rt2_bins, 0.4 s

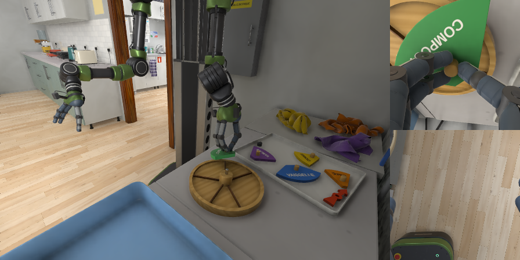R 571 -261 64, 45 -2 -89, 6 -100 5, 126, tips 0 -75 146, 12 74 147, -12 74 147. L 425 440 95, 29 18 -94, -83 53 -16, 5, tips 0 11 145, 12 -11 146, -12 -11 146. Base. Camera 949 590 417, -79 -42 -44, -49 87 3

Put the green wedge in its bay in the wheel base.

0 128 128 128 128 128 128 0 128 128 128 128 128 128 128 128 128 145 121 126 118 155 76 255 128 128 128 128 128 128 128 128 128 128 128 128
